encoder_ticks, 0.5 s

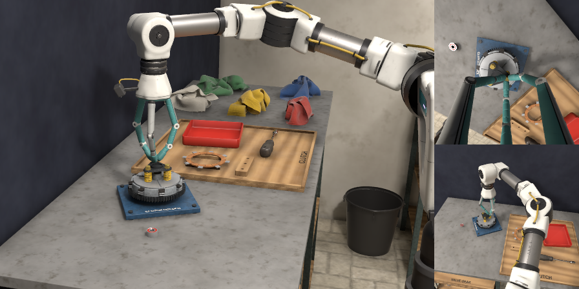R joints 114 15 -107 58 -70 89 -58, 674 -17 105, 0 0 -100, 15 -99 0, 5, tips 0 -8 199, 8 6 199, -8 3 199. Torso joints 259. Base. Camera 274 1241 609, 18 -92 -34, -98 -20 2
3341,2219,834,2706,1252,3056,1384,5,0,-8,199,8,6,199,-8,3,199,259,0,0,2048

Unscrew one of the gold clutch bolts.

3319,2220,881,2701,1210,3081,586,3,0,4,194,-7,-7,192,8,-4,192,258,0,0,2048
